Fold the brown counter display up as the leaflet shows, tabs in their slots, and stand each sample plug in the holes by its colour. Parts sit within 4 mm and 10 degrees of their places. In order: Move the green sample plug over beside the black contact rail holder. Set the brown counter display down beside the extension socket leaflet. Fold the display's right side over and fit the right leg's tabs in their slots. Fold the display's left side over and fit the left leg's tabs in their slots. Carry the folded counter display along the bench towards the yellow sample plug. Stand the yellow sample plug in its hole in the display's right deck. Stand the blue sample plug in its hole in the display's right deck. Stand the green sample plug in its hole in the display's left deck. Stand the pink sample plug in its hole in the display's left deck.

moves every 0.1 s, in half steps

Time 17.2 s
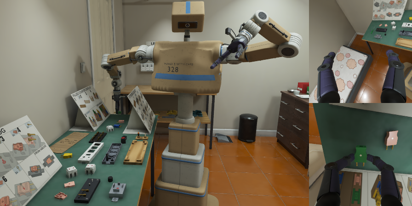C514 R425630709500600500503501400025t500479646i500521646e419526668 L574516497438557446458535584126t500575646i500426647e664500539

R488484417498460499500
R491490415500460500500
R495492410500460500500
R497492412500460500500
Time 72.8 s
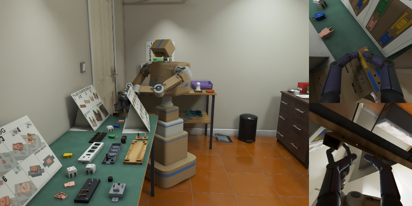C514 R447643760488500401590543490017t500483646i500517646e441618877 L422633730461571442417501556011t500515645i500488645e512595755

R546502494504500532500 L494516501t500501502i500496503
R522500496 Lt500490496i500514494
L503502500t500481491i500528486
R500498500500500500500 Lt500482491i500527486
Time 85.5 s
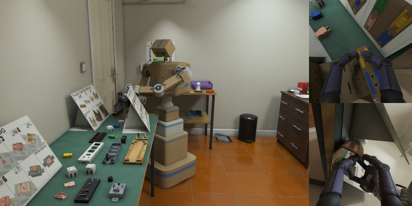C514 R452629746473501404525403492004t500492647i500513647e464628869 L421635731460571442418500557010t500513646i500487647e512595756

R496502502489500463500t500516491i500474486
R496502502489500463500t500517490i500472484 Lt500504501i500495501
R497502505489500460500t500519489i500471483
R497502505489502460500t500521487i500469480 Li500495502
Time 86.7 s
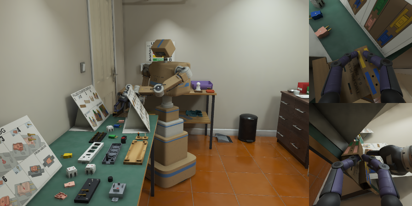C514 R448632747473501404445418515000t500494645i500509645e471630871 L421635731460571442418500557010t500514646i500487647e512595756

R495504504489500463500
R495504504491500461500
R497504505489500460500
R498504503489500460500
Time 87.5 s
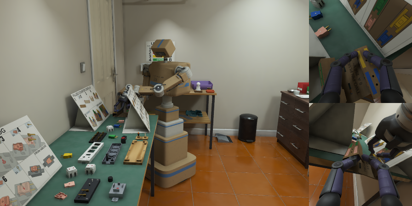C514 R445635748473501404411462525000t500495645i500509645e476631871 L421634731460571442418500557011t500514646i500487647e512595756

R492506504489500460500
R492506504491502461500
R495508504489502463500
R495508504488502462500 Lt500503501
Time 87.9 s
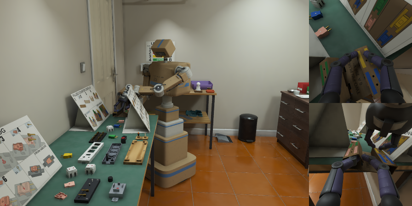C514 R443637749473501404404490527000t500495645i500509645e478631870 L421634731460571442418500557012t500516646i500487646e512595756

R495506504492500470500 Lt500502501
R498502503496500485500
hold
Lt500501501
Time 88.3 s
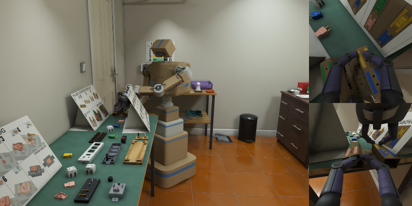C514 R442639749473501404404504527000t500495645i500509645e479631870 L421634731460571442418500557012t500516646i500487646e512595756

hold
R500496500499500492500 Li500494503
R499498502495500477500 Lt500501500
R497500500493500465500
R496502502492502463500 Lt500501500i500494502
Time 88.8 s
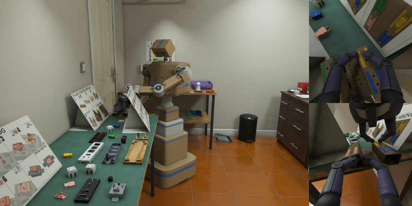C514 R442639749473502404405519526000t500495645i500509645e480631870 L421634731460570442418500557012t500515646i500486647e511595756

R496502502491502461500 Lt500500501
R496502502491500461500
R496500502492500470500 Lt500499500
hold
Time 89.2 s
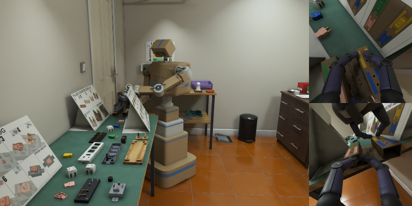C514 R441639749474502403413542524000t500494645i500508645e482631869 L420634731459570442418500557011t500515647i500488646e511595756

Li500492503
hold
Li500491503
R502504501503500500500
R503504500503500510500 Li500490504
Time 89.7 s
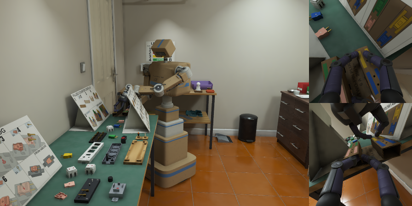C514 R441639749474502403413542524000t500494645i500508645e481631869 L420634731460570441418500557009t500514646i500488646e511595756

R504502498504500518500
R504500501505500521500
R504500501504500515500 Li500491503
R503504500501500508500 Li500495501
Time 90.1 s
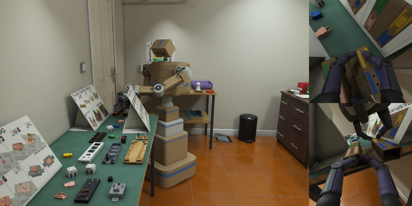C514 R441640749474501403408529525000t500495645i500508645e480631869 L421635731460571442418500557016t500513646i500480649e511595756

R503504500 Li500504498
Li500507497
Li500506498
hold
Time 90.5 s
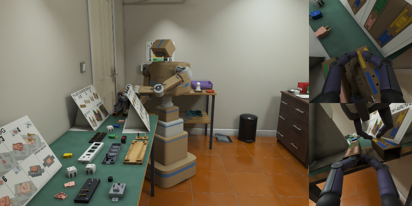C514 R441641749474501403407528525000t500495645i500508645e480631869 L421635731460571442418500557011t500513646i500485647e512595756

Lt500502501
R500498500 Li500501500
R497498500
R496500502
R494500501 Lt500502501
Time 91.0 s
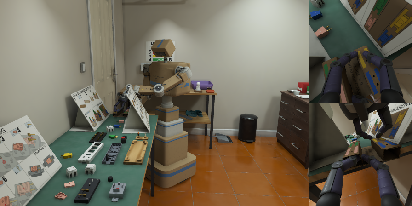C514 R441641749474501403407528525000t500494645i500508645e480631869 L421635731459571442418500557011t500513646i500486647e512595756

R494498501
R497496500 Lt500503501
hold
R500496500
R500498500500500503500
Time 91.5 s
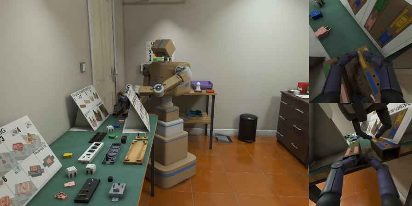C514 R440641750474501403407528525000t500494645i500508645e480631869 L421635731459571442418500557011t500514646i500486647e512595756

R500500500503500507500
R500502500504500512500
R500504500504500518500
R500504500503500517500
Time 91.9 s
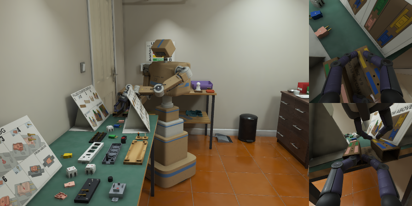C514 R440642750474500403405519526000t500495645i500508645e479631869 L421635731460571442418500557011t500514646i500486647e512595756

hold
hold
R502500501t500517491i500474485
R500498503t500506497i500491496
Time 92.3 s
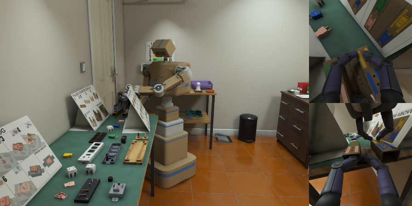C514 R440642750474500403405516526000t500494645i500508645e478631869 L421635731460571442418500557011t500514646i500486647e512595756

R499498504500496500500t500499500i500501500
R499498504500492500500t500497500i500503500e474500509
R501498506498492496500t500497500i500503500 Lt500502502
R501496508497498493500t500502499i500497499
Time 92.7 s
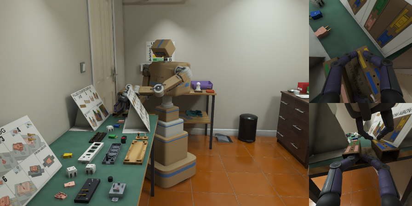C514 R440642750478500403404517522004t500490645i500511645e475631871 L421635731459571442418500557011t500514646i500486647e512595756

R503496507497500490500t500510496i500487495
R503498502497500490500t500514494i500481492
R502498501497500490500t500511495i500485493 Lt500503501
R502498501499500492500
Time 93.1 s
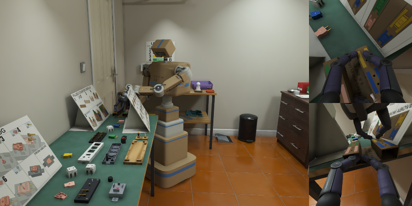C514 R440642751477499403405524522000t500493645i500508645e476631871 L421634731459571442418500557011t500514646i500486647e512595756

R502498501498500489500t500511495i500484492
R502498501498500486500t500513493i500480490
R502498501496500482500t500516491i500477487
R502498501495500479500t500518490i500474485
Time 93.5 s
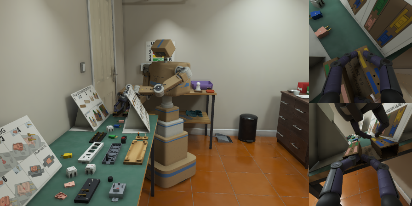C514 R440641751477500403408534521000t500493645i500508645e477631871 L421634731459571442418500557011t500514646i500486647e512595756

R502496501495500479500t500521488i500471482
R503498500496498482500t500523486i500468479
R503498500496498488500
R503498500
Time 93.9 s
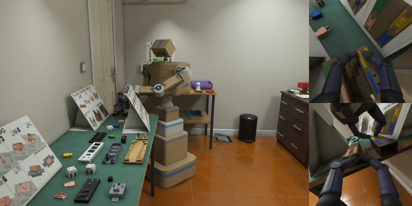C514 R440640752477500403412542521000t500493645i500507645e478631871 L421634731459570442418500557012t500514646i500486647e512595756

hold
Lt500502500
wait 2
R503502500502496511500
R503502500506494526500t500518490i500475485
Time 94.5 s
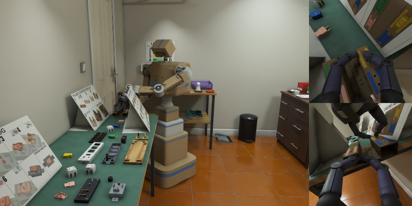C514 R440641751478501402409537521000t500493645i500507645e478631871 L421635731460571442418500557012t500514646i500486647e512595756

R503500500506496536500t500506497i500491496
R502498501504498535500t500499500i500501500
R502500501503498527500t500496500i500503500
R502500501503498520500i500503500
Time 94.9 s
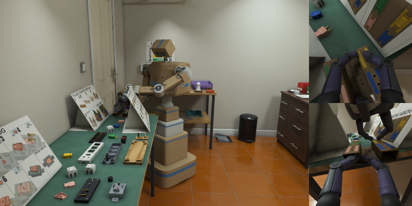C514 R440641751480499402403515520003t500490645i500510645e474631872 L421635731460571442418500557012t500514645i500486647e512595756

R503500500 Lt500502502
R503502500t500502501i500499501
hold
R500498500500500497500t500503501i500498501
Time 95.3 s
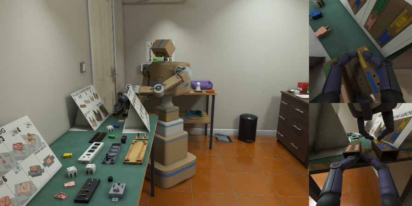C514 R440642751480500402403512520003t500491646i500510646e474631872 L421635731460571442418500557011t500514646i500486647e512595756

Rt500504501i500497501
R503498500500500497500t500504498i500494498
R503498500500500497500t500513493i500480490
R500498500499500494500t500521486i500468479 Lt500503501
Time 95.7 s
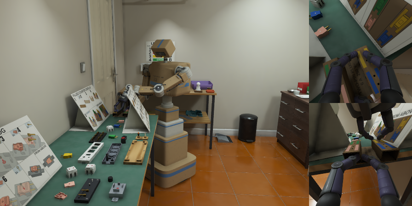C514 R440642751480500402403514520000t500493646i500509646e474631872 L421635731460571442418500557011t500514646i500486647e512595756

R500498500498500489500t500523485i500466476
R502498501497500480500t500523486i500466477
R502498501494500474500
R502498501493500473500 Lt500503501
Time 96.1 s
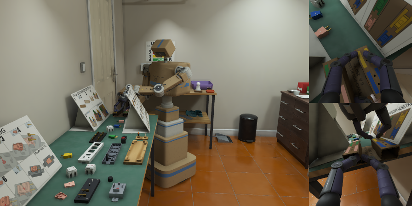C514 R440641751480499402406528519000t500494645i500508645e475631871 L421634731459570442418500557012t500514646i500486647e512595756

R502500501495500472500
R502502501495500472500
R503500500495500479500
R503500500496500488500
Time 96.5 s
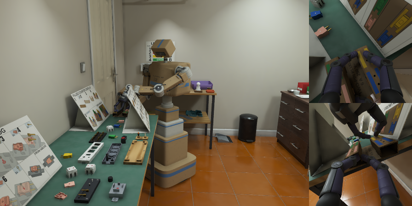C514 R440641751479500402411542519000t500494645i500508645e477631871 L421635731460571442418500557011t500514646i500486647e512595756

hold
hold
R504502501500498497500
R504502501507498497500
R504500498521498498500
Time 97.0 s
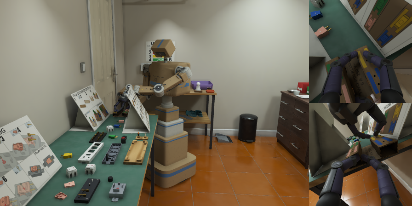C514 R440641751479501402412543519000t500494645i500508645e477631871 L421635731460571442418500557011t500514646i500486647e512595756

R506498499533496499500
R504498501537496499500
R503498500530496502500
R502500501518498503500
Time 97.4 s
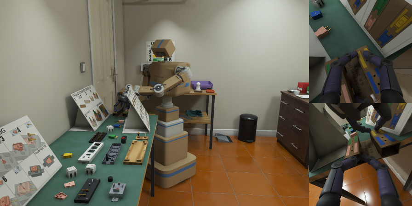C514 R440641751481523405411537527000t500494645i500508646e475631870 L421635731460571442418500557011t500514646i500486647e512595756

R502500501505500503500e487498501
R502502501502500504500e489498502
R502502501502498504500e494498501
Re498500499
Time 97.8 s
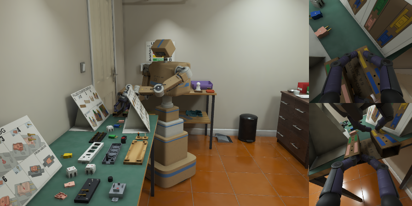C514 R440641751481525405410533526000t500494645i500508645e474630871 L421635731460571442418500557011t500514646i500486647e512595756

hold
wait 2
R499500502502500501500
R499500502502500504500
R498500503502500504500
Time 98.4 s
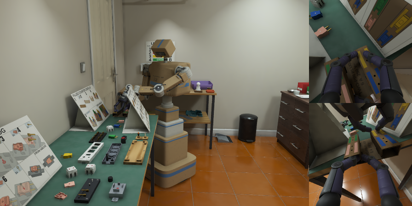C514 R440641751481525405409532526000t500494645i500508645e474630871 L421635731459571442418500557012t500514646i500486647e512595756

R498500503502500504500
R496500502502498504500
R497502500501498506500
R499502502500498510500
